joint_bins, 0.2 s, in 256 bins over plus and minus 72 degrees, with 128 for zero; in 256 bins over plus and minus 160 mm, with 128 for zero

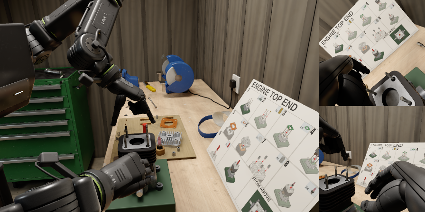R joints 35 55 -47 106 118 -35 -15, 481 -99 175, -18 76 -63, 79 49 36, 11, tips 13 27 105, 18 51 105, 3 51 105, -10 52 102, -23 53 92. L joints 126 16 -124 123 73 -70 123, 455 41 218, 0 0 -100, -96 -26 0, 62, tips 13 11 103, 13 -90 104, 5 -37 66, -9 -34 62, -19 -32 60. Torso joints 812. Base. Camera 625 -479 462, -18 92 -35, 98 18 -4

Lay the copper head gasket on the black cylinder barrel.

128 128 128 128 128 128 128 34 128 128 128 128 128 128 128 128 128 128 128 128 128 128 128 128 128 128 128 128 128 128 192 128 128 128 128 128 128 128 128 126 128 128 128 129 128 127 128 128 128 128
